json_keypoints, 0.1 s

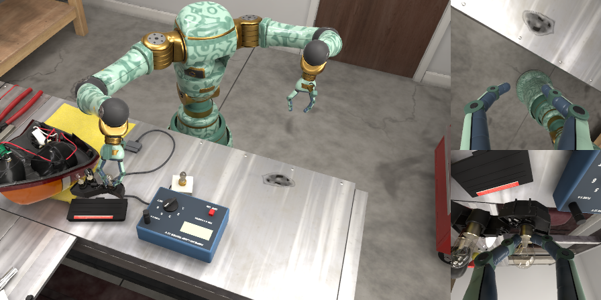R 497 -437 150, 43 -30 -85, 57 82 0, 8, tips 0 -10 96, 0 9 96. L 461 119 172, 12 -19 -97, -35 -93 14, 33, tips 0 22 97, 0 -22 96. Camera 1151 -484 919, -61 33 -72, 43 90 5
{"right": {"points": [445.1, -401.2, 251.9, 489.3, -448.6, 150.0, 505.2, -425.4, 150.0], "thumb": [0.0, -9.9, 95.7], "index": [0.0, 9.1, 95.8]}, "left": {"points": [447.3, 141.9, 288.5, 452.1, 94.1, 175.4, 470.7, 143.7, 167.9], "thumb": [0.0, 22.5, 96.6], "index": [0.0, -21.9, 96.4]}}

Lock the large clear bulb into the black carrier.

{"right": {"points": [462.2, -446.7, 237.6, 504.6, -495.4, 136.0, 517.6, -480.1, 136.1], "thumb": [0.0, 16.4, 76.4], "index": [0.0, -24.6, 65.8]}, "left": {"points": [447.3, 142.1, 288.5, 452.1, 94.2, 175.4, 470.7, 143.9, 167.9], "thumb": [0.0, 22.6, 96.6], "index": [0.0, -21.7, 97.2]}}
